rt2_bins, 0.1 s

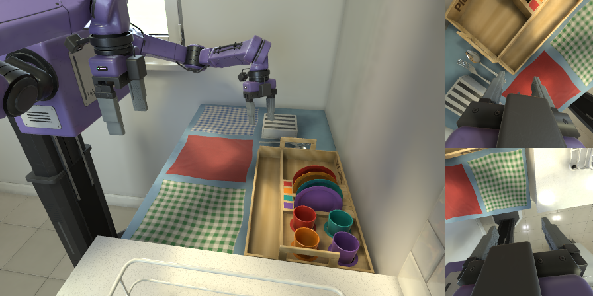R 349 -260 1166, 0 0 -100, 0 -100 0, 94. L 594 112 992, 12 -21 -97, -85 -53 0, 59. Base. Camera 621 -717 1405, -16 83 -54, 98 17 -2

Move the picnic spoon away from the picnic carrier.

0 128 128 128 128 128 128 0 130 133 125 128 128 141 103 128 128 128
